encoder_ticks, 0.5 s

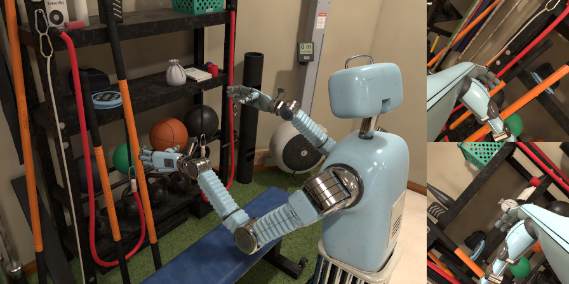R joints 39 39 0 108 27 -41 105, 701 -192 1122, 49 87 -1, 87 -49 5, 108, tips 16 23 126, 25 155 127, 7 155 127, -11 156 122, -28 156 103. L joints 41 10 7 91 0 -44 94, 768 176 973, 66 -73 -17, -73 -68 10, 108, tips 16 -23 126, 25 -155 127, 7 -155 127, -11 -156 122, -28 -156 103. Torso joints 310. Camera -199 936 1660, 59 -65 -47, -73 -68 3
2489,2488,2045,3272,2352,1586,3243,108,16,23,126,25,155,127,7,155,127,-11,156,122,-28,156,103,2514,2157,2132,3084,2046,1553,3112,108,16,-23,126,25,-155,127,7,-155,127,-11,-156,122,-28,-156,103,310

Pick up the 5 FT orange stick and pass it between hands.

2501,2481,2081,3318,2357,1550,3229,108,16,23,126,25,155,127,7,155,127,-11,156,122,-28,156,103,2526,2145,2155,3140,2051,1524,3086,108,16,-23,126,25,-155,127,7,-155,127,-11,-156,122,-28,-156,103,258
